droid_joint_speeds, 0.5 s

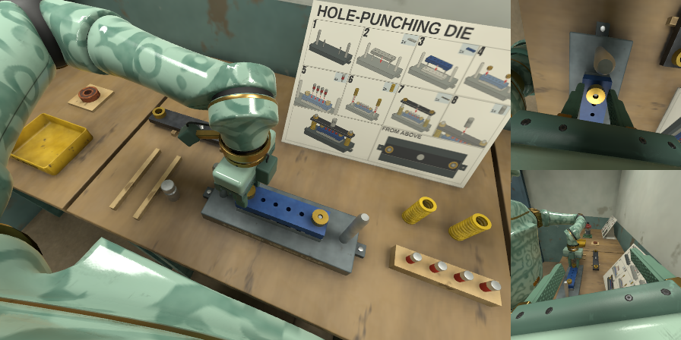R joints 52 40 6 97 -92 116 -94, 453 -259 1231, 2 100 -9, 95 1 30, 110. L joints 95 38 -96 133 -130 103 148, 336 121 935, 0 -1 -100, 100 -9 0, 38. Torso joints 309. Base. Camera 143 27 1331, 51 21 -84, 38 -92 0

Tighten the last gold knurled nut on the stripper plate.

[0.00, 0.00, 0.00, 0.00, 0.00, 0.00, 0.00, 0.00, -0.01, -0.01, 0.01, -0.01, 0.00, 0.02, 0.05, 0.82, 0.000, 0.000, 0.000, 0.000]
